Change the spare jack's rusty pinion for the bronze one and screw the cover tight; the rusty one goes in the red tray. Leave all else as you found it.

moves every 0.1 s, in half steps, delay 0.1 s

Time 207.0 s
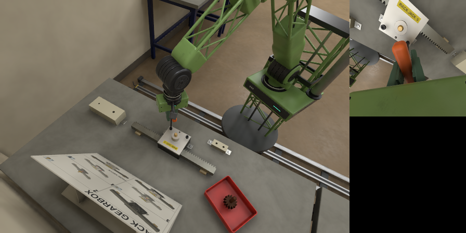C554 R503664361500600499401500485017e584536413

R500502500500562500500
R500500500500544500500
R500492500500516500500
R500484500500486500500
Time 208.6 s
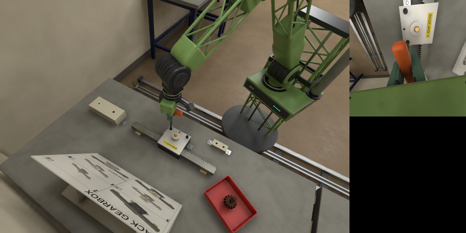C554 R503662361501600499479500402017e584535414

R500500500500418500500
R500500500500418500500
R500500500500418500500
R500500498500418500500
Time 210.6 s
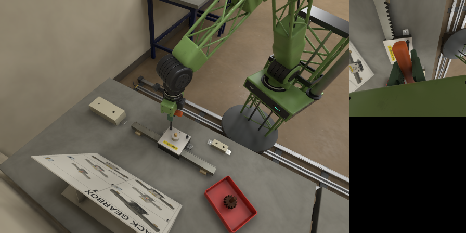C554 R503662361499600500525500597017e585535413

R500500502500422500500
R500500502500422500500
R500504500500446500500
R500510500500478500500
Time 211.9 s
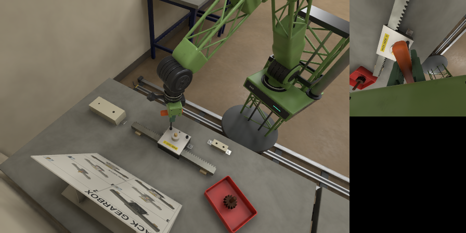C554 R503664361499600500496500600017e584536413

R500502500500580500500
R500502498501580498500
R498502500501580498500
R500502500500580500500
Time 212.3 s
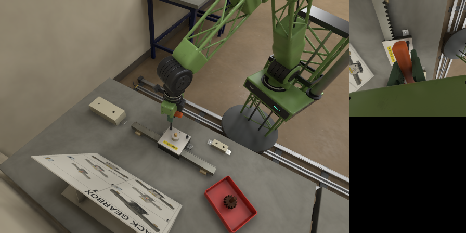C554 R503664361500600500554500584017e584536413

R500502500500580502500
R500502500502580500500
R498502500500580498500
R500502502500580500500
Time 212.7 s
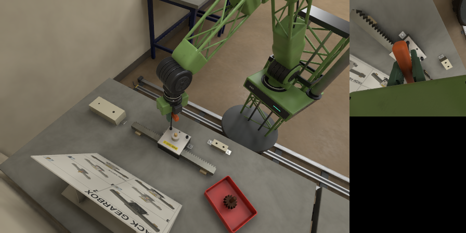C554 R503664361500600501593500538017e584536413

R500502500500580500500
R500502500502580500500
R498502500500580500500
R500502502500580500500
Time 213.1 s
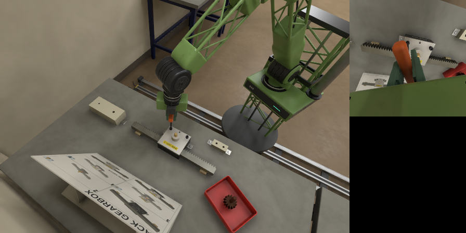C554 R503664361501600501597500477017e584536412

R500502502500580500500
R500502500502580500500
R500502500502580500500
R500502502500578500500
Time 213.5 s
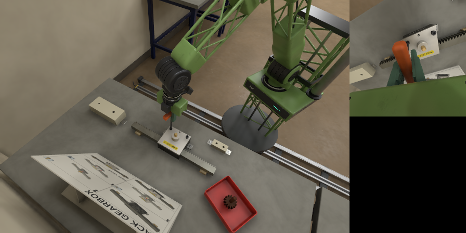C554 R503664361501600500566500425017e583536412

R500502502500578500500
R500502502500580498500
R500502502500580498500
R500502502500580500500
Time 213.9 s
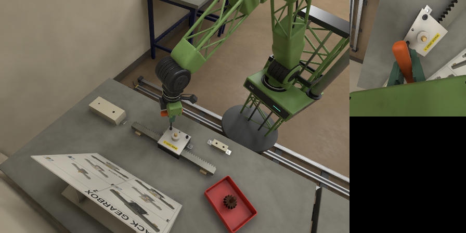C554 R503664361501600499519499402017e583536413

R500502500502580500500
R500502500501580498500
R500502500500580498500
R500502502500580500500
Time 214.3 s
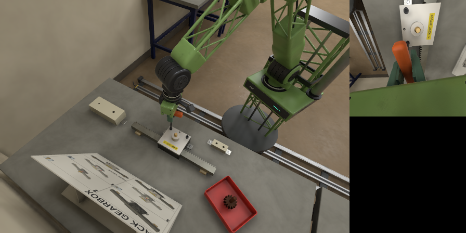C554 R503664361501600499452500412017e583536413

R500502500502580500500
R500502500502578500500
R502502500500578500500
R502502501500580500500
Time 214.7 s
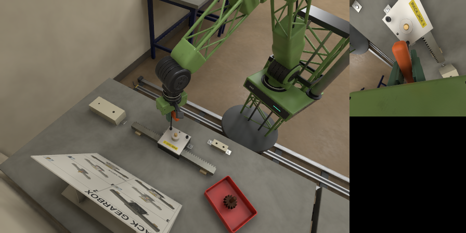C554 R503664361500600499414500449017e584536413

R500502500500580500500
R500502500500576498500
R500502500500562498500
R500500500502542500500
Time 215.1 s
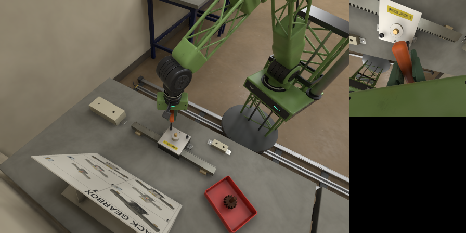C554 R503664361500600499401500512017e584536413

R500492500502516500500
R500484500500486500500
R500486500500454500500
R500496500500432500500
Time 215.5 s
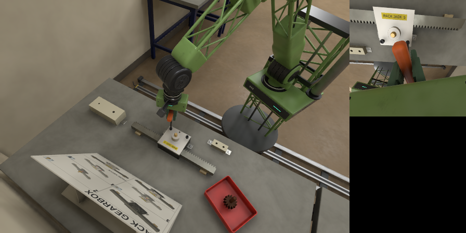C554 R503662361500600499401500515017e585535414

R500502500500422500500
R500498502500420500500
R500500500500422500500
R500500500500422500500
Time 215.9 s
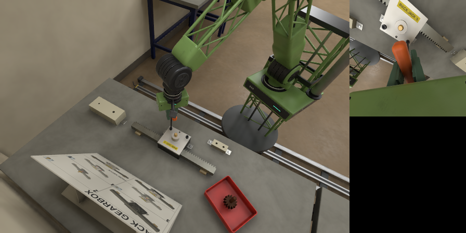C554 R503662361500600499407500464017e585535414

R500500500500422500500
R500500500500422500500
R498500499500420500500
R500500498500418500500
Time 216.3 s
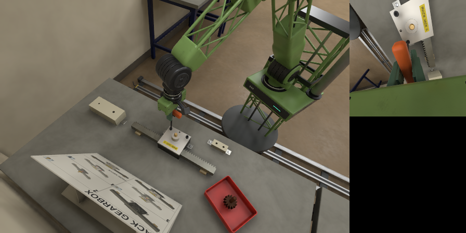C554 R503662361500600499450500414017e584535413

R500500500500418500500
R500500500500418500500
R500498500500418500500
R500500500500418500500
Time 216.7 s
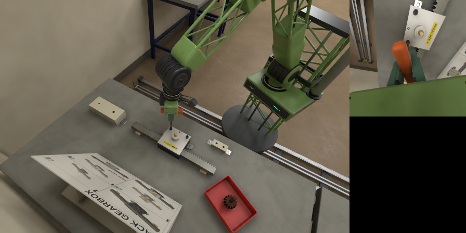C554 R503662361501600500510500401017e584536413

R500500500500420500500
R500500500500420500500
R500500500500418500500
R500500500500418500500
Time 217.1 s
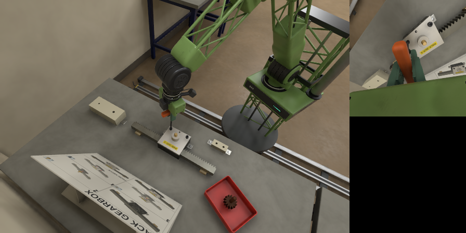C554 R503662361501600500566500425017e584536413

R500500498500418500500
R501500498500418500500
R502500500500418500500
R500498500500418500500
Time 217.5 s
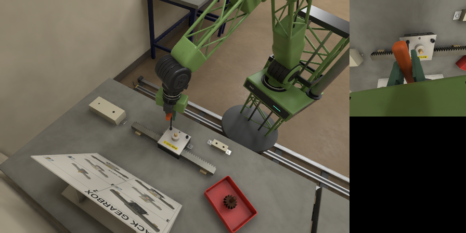C554 R503663361501600500598500479017e584536413

R500498500500418500500
R500500500500420500500
R500500500500422500500
R500500500500422500500
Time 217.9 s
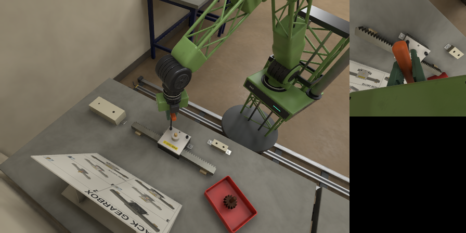C554 R503662361500600501594500533017e584536413

R500500500500420500500
R500500500500420500500
R500500500498422500500
R500500502498422500500
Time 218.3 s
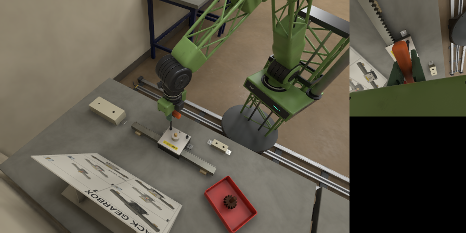C554 R503662361500600501553500585017e585535413

R500498502500422502500
R502500500500422502500
R502500500500422500500
R500500500500422500500
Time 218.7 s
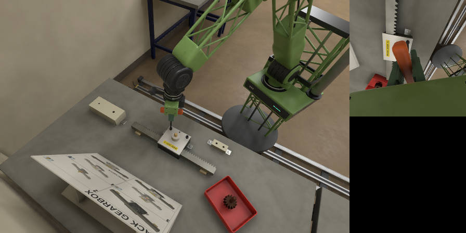C554 R503662361499600500503500600017e585535413

R500504500500444500500
R500510500
R498512500500496500500
R500508500
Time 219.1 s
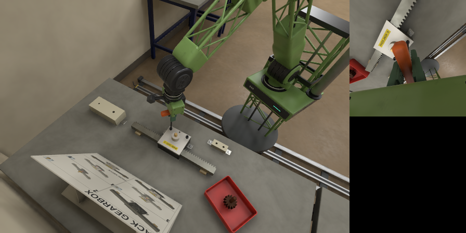C554 R503664361499600500464500593017e584536413

R500504500
R500502500
hold
hold
R500502500500534500500
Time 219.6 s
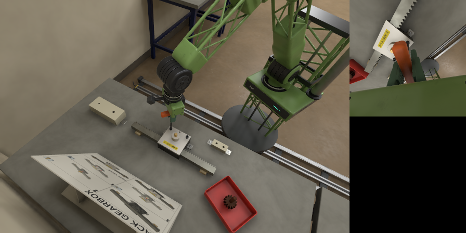C554 R503664361499600500464500593017e584536413

R500502500500568500500
R500502500500578500500
R500502500500578498500
R500502498500580498500
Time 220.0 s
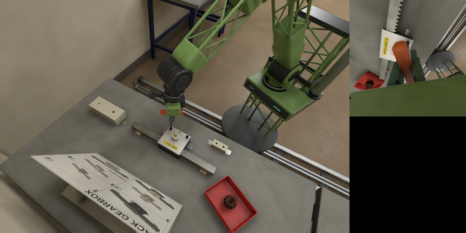C554 R503664361499600500510500599017e584536413

R500502500502580500500
R500502500502578500500
R500502500500578500500
R500502500500580500500
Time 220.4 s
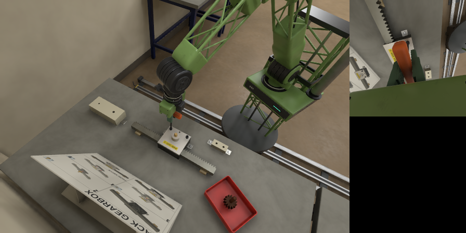C554 R503665361500600500565500576017e584536413

R500502500500580500500
R498502500500578500500
R498502500500580498500
R500502500500582500500
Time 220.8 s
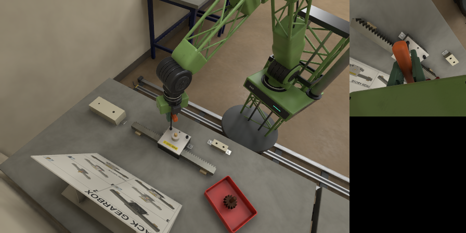C554 R503665361500600500597500525017e583536412

R500502500500582500500
R500502500500582500500
R500502500500582500500
R500502502500582500500
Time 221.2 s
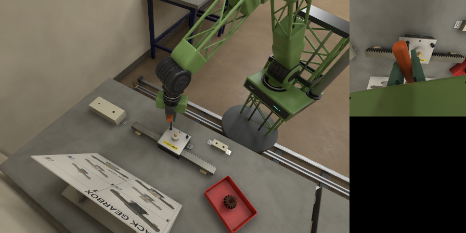C554 R503665361500600500596500471017e583536412

R500502502500580500500
R500502502500580498500
R500502500501582498500
R500502500501582498500
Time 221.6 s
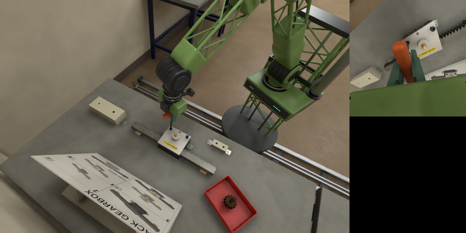C554 R503665361501600499554499416017e583536413

R500502502500572500500
R500502502500560500500
R500502500500554500500
R500502500500554500500
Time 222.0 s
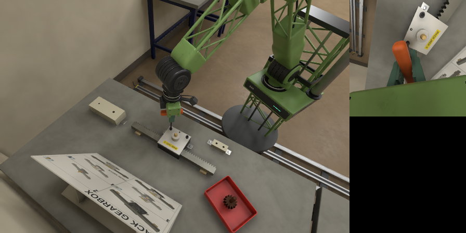C554 R503665361501600499510499401017e583536413

R500502502500554500500
R500502502500554500500
R500502502500556500500
R500502502500556500500
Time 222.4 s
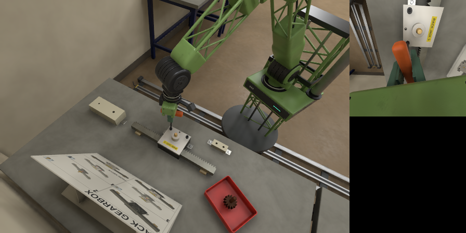C554 R503665361500600499467500406017e583536413

R500502502500556500500
R500502500500558500500
R500502502500558500500
R500502502500556500500
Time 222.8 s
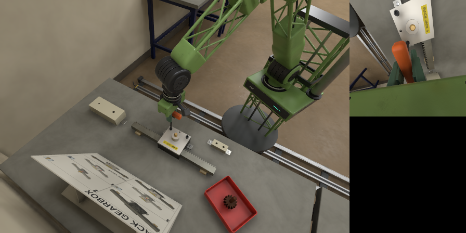C554 R503665361501600499433500426017e583536413

R500502502500542500500
hold
hold
R500502500500492500500
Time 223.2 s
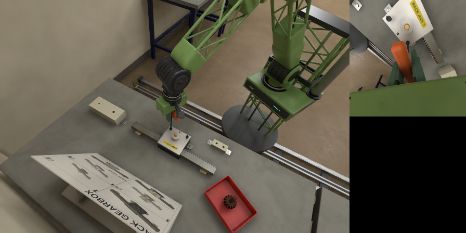C554 R503665361500600499419500441017e583536413

R500500500500478500500
R500492500500480500500
R500482502500490500500
R502472500500490500500
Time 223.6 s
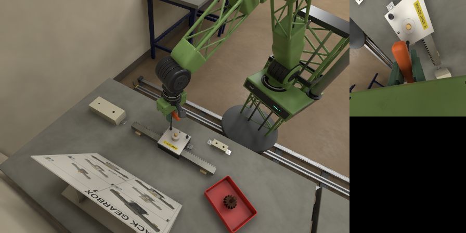C554 R503664361501600499426500432017e584536413

R501468498500484500500
R503470497500470500500
R507474496500456500500
R509480494500438500500
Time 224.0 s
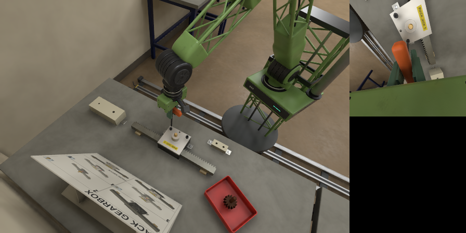C554 R504657361501600499440500420017e587533415

R511486493500424500500
R513492493498420500500
R513496493498420500500
R511498493500420500500
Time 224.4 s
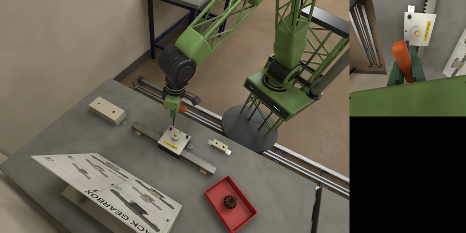C554 R506654359500600499492499400017e589532415

R511498493500418502500
R511498493500418502500
R513498493500418500500
R512498491500418500500
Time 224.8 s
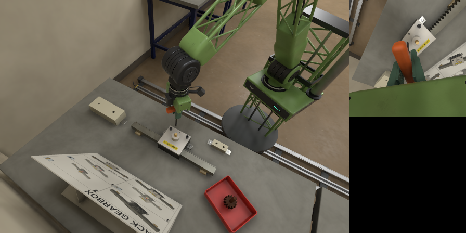C554 R509654358500600499545499411017e591531414

R513496493500418500500
R513498493500418500500
R511500493500418500500
R513498493500418502500
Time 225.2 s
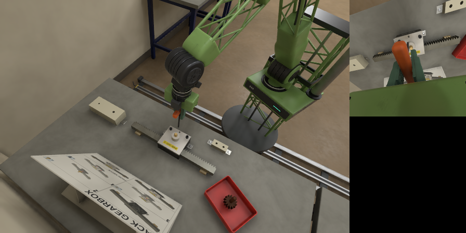C554 R512654356500600499592499462017e593531413

R513496493500418502500
R510496491500418500500
R510498491500418500500
R513498493500418500500
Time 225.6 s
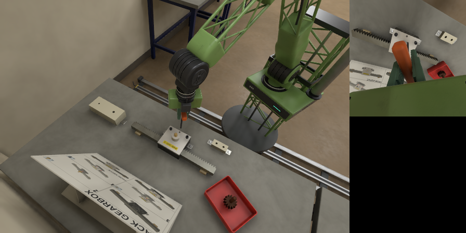C554 R514653355500600500597500524017e594530413

R513496493500418500500
R510498491500418500500
R512500491500418500500
R513498493500418502500
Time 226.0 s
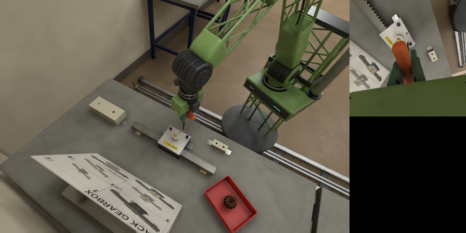C554 R516653353500600500570500571017e596530413

R511498493500418502500
R511498493500418500500
R511498493500420500500
R511498495500428500500
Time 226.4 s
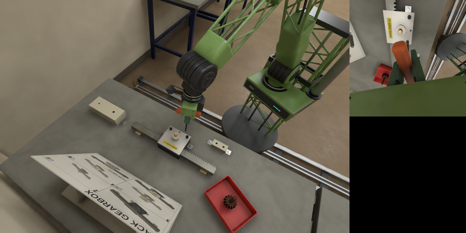C554 R519652351499600500515500599017e597529412

R509498494500440500500
R507498494500458500500
R505498497500474500500
R502500500500486500500
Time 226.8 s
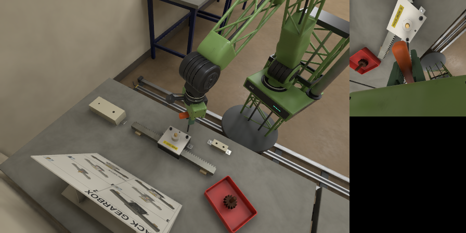C554 R521652350499600500467500595017e599528412

R500500500
hold
hold
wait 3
R500510500
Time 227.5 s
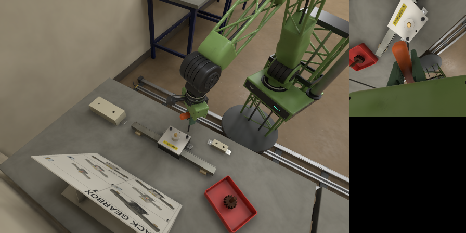C554 R521652350499600500464500593017e599528412

R500522500
R498534500
R500538500
R500534498
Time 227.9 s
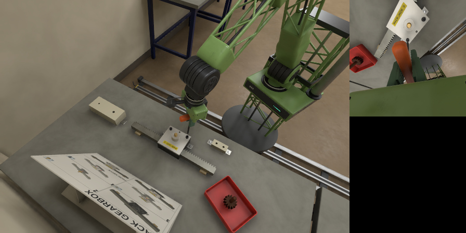C554 R521658350499600500464500593017e596530410

R500524500
R500518500
R500514500
hold
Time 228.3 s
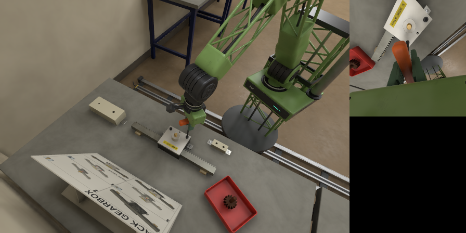C554 R521663350500600500464500593017e595532408

hold
R500504500500534500500
R500502500500568500500
R500502500500578500500
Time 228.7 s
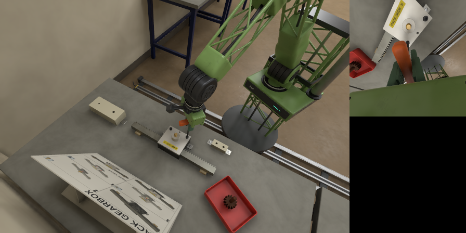C554 R521663350500600500481500598017e595532408

R498502500500578500500
R498502500500580500500
R498502500502580500500
R500502500502578501500
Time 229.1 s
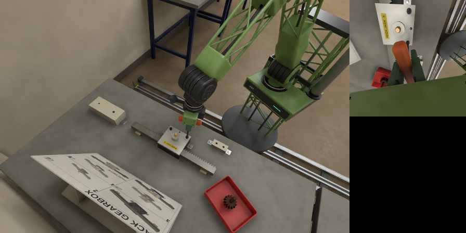C554 R521663350500600500540500592017e594532408

R500502500500578502500
R498502500500580500500
R498502500500580500500
R498502500502578500500
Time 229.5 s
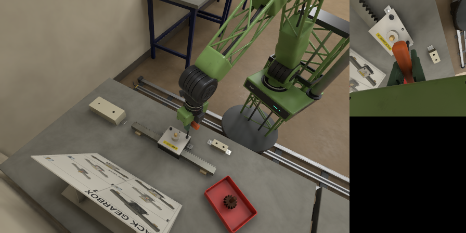C554 R521663350500600500585500552017e594532408

R498502500502580500500
R498502500500582500500
R500502500500572502500
R500502500502556501500
